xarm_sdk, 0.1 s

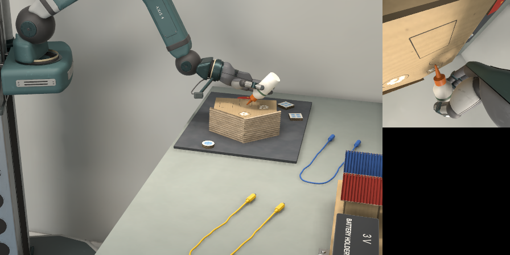R 706 -237 140, 62 -78 3, 73 56 -39, 30, tips 15 24 124, 21 68 125, 4 70 125. Base. Camera 265 -1900 762, 13 91 -40, 99 -13 1
arm.set_servo_cartesian([706.4, -237.2, 139.9, -85.1, 66.9, -137.1])
arm.set_gripper_position(268)
arm.move_thumb(14.9, 23.7, 124.0)
arm.move_index(20.9, 67.5, 125.4)
arm.move_middle(3.6, 70.4, 125.2)
base.move(0.0, 0.0, 0.0)

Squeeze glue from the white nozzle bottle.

arm.set_servo_cartesian([701.9, -232.4, 135.9, -84.9, 66.9, -136.6])
arm.set_gripper_position(138)
arm.move_thumb(14.9, 34.6, 121.6)
arm.move_index(20.3, 61.2, 123.5)
arm.move_middle(3.9, 65.4, 123.7)
